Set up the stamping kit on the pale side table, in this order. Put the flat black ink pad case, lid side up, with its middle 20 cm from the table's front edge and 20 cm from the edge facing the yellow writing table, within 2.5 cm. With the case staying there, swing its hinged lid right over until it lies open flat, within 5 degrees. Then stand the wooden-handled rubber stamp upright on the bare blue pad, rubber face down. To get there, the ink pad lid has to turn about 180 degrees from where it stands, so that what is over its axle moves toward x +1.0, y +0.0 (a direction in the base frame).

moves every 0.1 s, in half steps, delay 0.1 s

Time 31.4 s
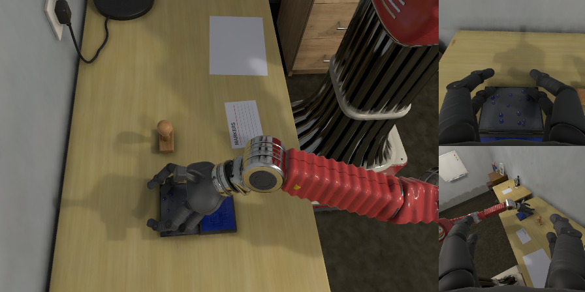C560 R536575425483539410407524528126t518426647i518574647m482574647r482426647e538606539 L480673315423563493492501600060t518538647i518462646m482462647r482538647e606641307

hold
L502482505
L504464511
L504444518500498500500
L508434529
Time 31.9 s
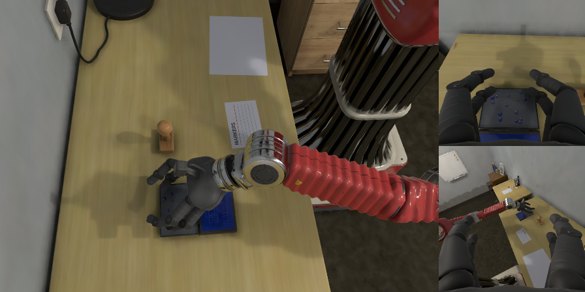C560 R536575425483539410407524528126t518426647i518574647m482574647r482426647e538606539 L480666317423563493491501600060t518538647i518462646m482462647r482538647e606640306

L511432548500494500500
L515442568500490500500e477508511
L517458587501488498500e469520522
L519474595501486498500e464532536
L521488596501486498500e461538545
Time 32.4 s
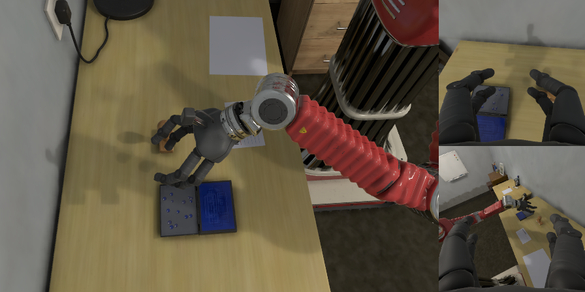C560 R536575425483539410407524528126t518426647i518574647m482574647r482426647e538606539 L485654338425564485481500598060t518538647i518462646m482462647r482538647e599643311

L520492593500486500500e460538549
L517494582500488500500
L514494570500488500500
L513494558501490498500
L510496547501494498500
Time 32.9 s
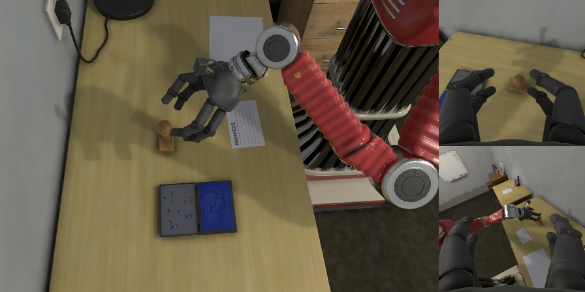C560 R536575425483539410407524528126t518426647i518574647m482574647r482426647e538606539 L489653356427564478471500596060t518538647i518462646m482462647r482538647e589652324

L507496526500496500500
hold
hold
L500498500
hold
hold
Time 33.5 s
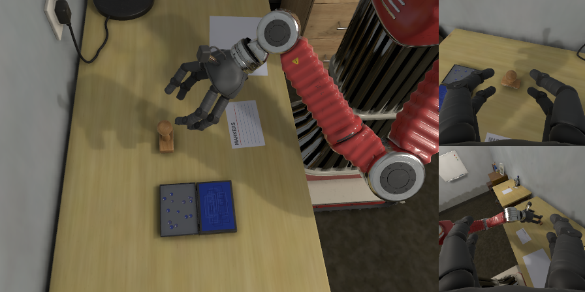C560 R536575425483539410407524528126t518426647i518574647m482574647r482426647e538606539 L489653359427565477470500595060t518538647i518462646m482462647r482538647e587653326

L486510493
L469524486e496498498
L459532484e493498501
L459530484e493500505
L468524488e494500508
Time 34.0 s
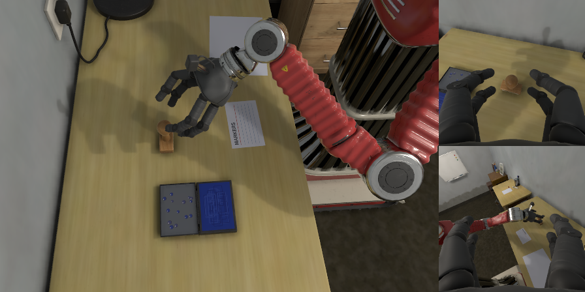C560 R536575425483539410407524528126t518426647i518574647m482574647r482426647e538606539 L482658356427565477470500595060t518538647i518462646m482462647r482538647e586653327

L478516491
L488508494
hold
hold
L502496501
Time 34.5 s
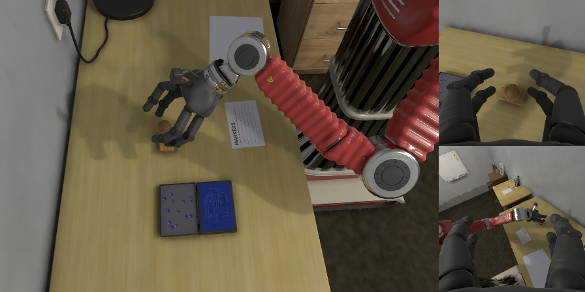C560 R536575425483539410407524528126t518426647i518574647m482574647r482426647e538606539 L478662355427565477470500595060t518538647i518462646m482462647r482538647e586653328

Lt500498500i500502500m500502500r500498500
Lt500495500i500505500m500505500r500495500
Lt500491500i500509500m500509500r500491500
Lt500490500i500511500m500511500r500489500
Lt500489500i500512500m500512500r500488500
Lt500489500i500512500m500512500r500488500
Lt500498499i500502499m500503499r500497499
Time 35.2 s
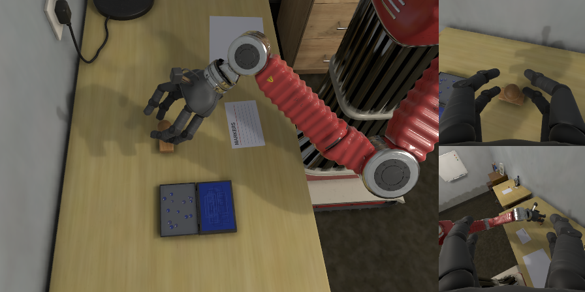C560 R536575425483539410407524528126t518426647i518574647m482574647r482426647e538606539 L478662355427565477470500595030t518523647i518477646m482477647r482523647e585653328

Lt500494498i500508498m500509497r500491497
Lt500491497i500512496m500514495r500486495
Lt500488496i500516495m500517494r500483494
Lt500492498m500516495
Lt500497499i500505498
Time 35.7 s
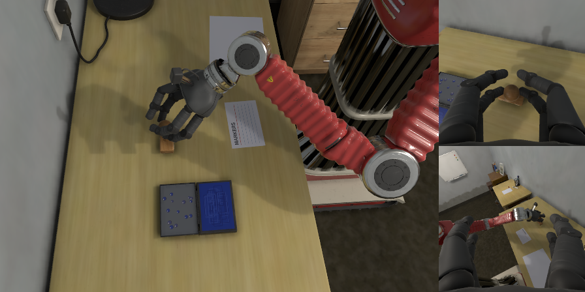C560 R536575425483539410407524528126t518426647i518574647m482574647r482426647e538606539 L478662355427565477470500595005t518512643i518491642m482480646r482520646e585653328

Li500501500
hold
L502494501
L502482501
L502464501
L502450501
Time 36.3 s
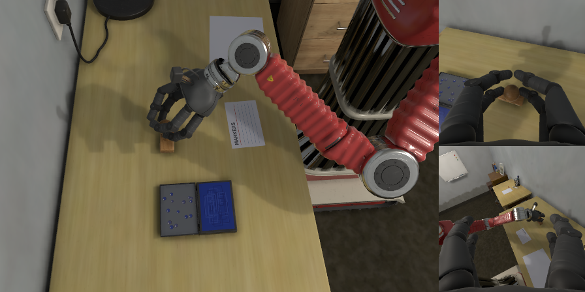C560 R536575425483539410407524528126t518426647i518574647m482574647r482426647e538606539 L478660355427565477470500595001t518510643i518493641m482480646r482520646e584652328

L502450501
L503468499
hold
L500496500
L500496500
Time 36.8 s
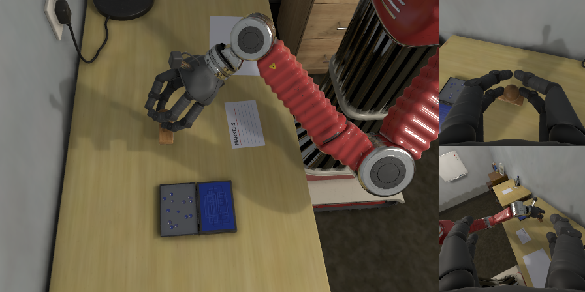C560 R536575425483539410407524528126t518426647i518574647m482574647r482426647e538606539 L478652355427565477470500595001t518510643i518493641m482480646r482520646e582651328

hold
hold
L517496479e515492479
L531494457e535490462
L544492439e552486450
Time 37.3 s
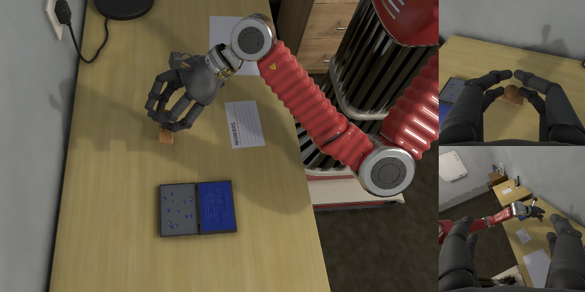C560 R536575426483539410407524528126t518426647i518574647m482574647r482426647e538606539 L480652352427564477470500595001t518510643i518493641m482480646r482520646e585649324

L550492431e565482443
L553494426e572476442
L558494422e579470441
L558492422e582462445
L554494424e582458449
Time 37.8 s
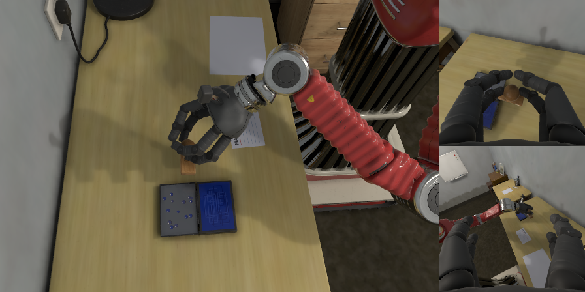C560 R536575425483539409407524528126t518426647i518574647m482574647r482426647e538606539 L493651332427564477470500595001t518510643i518493641m482480646r482520646e605642308

L549500430
L544510439
L530522459
L519530476
L509530487
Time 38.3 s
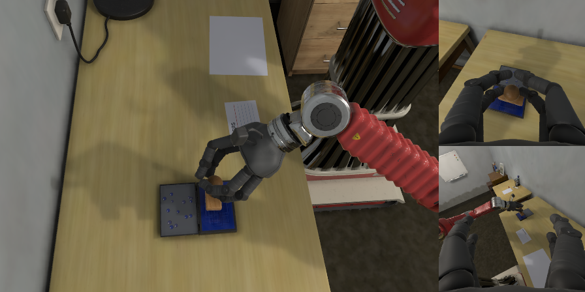C560 R536575425483539409407524528126t518426647i518574647m482574647r482426647e538606539 L504655317427564477470500595001t518510643i518493641m482480646r482520646e622636301

L504522496
L502512501
hold
hold
hold
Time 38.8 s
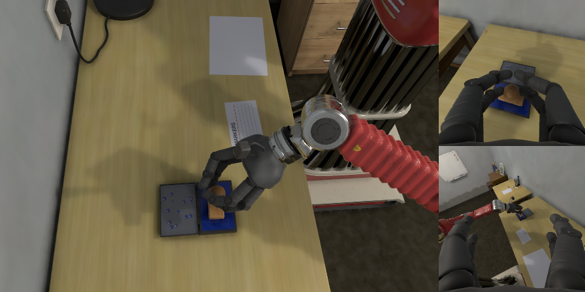C560 R536575425483539410407524528126t518426647i518574647m482574647r482426647e538606539 L504658316427564477470500595001t518510643i518493641m482480646r482520646e623637302

Lt500502501i500497501m500512496r500487496
Lt500512503i500486504m500501499r500499499
Lt500523504i500474505m500487501r500513501
Lt500524503i500473504m500483501r500518501
Lm500483501r500517501
Li500490500m500491500r500509500
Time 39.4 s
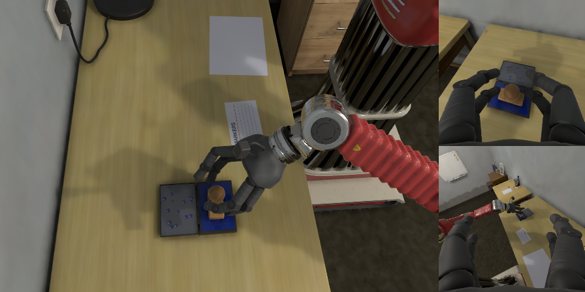C560 R536575425483539410407524528126t518426647i518574647m482574647r482426647e538606539 L504658316427565477470500595054t518536647i518466647m482465647r482535647e623637302

hold
hold
hold
hold
L510486503e504486493
L518472505
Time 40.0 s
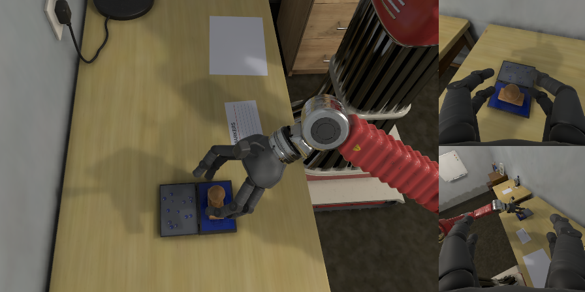C560 R536575425483539410407524528126t518426647i518574647m482574647r482426647e538606539 L505658316427565477470500595060t518537647i518462646m482462647r482538647e623636302

L529458510
L538452514
L543446517
L548440520
L546446519e516478490
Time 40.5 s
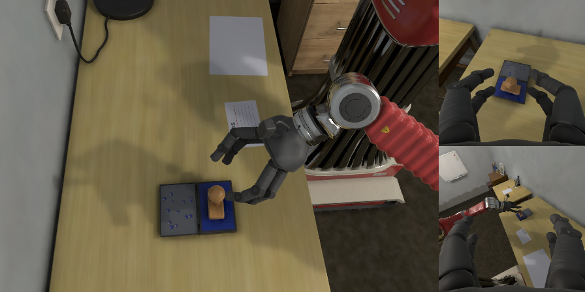C560 R536575425483539409407524528126t518426647i518574647m482574647r482426647e538606539 L516643321427564477470500595060t518537647i518462646m482462647r482538647e628631299

L542452519
L535462515
L528470512
L517482506
L505492503
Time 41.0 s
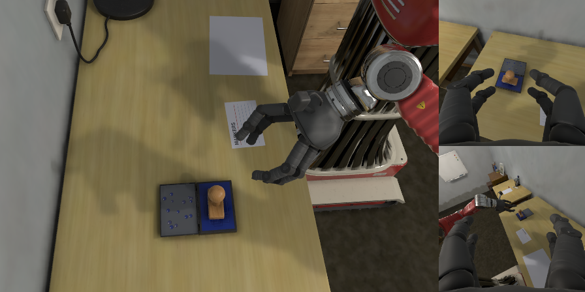C560 R536575425483539410407524528126t518426647i518574647m482574647r482426647e538606539 L523636324427564477470500595060t518537647i518462646m482462647r482538647e631629298

hold
hold
hold
hold
hold
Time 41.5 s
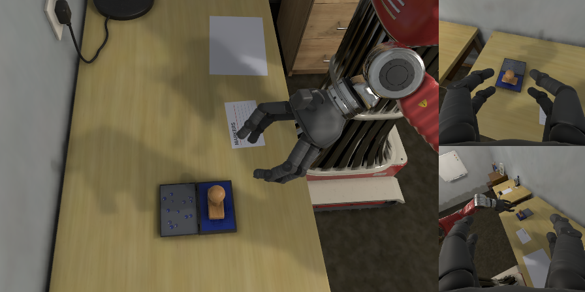C560 R536575425483539410407524528126t518426647i518574647m482574647r482426647e538606539 L523636324427565477470500595060t518537647i518462646m482462647r482538647e631629298

hold
hold
hold
hold
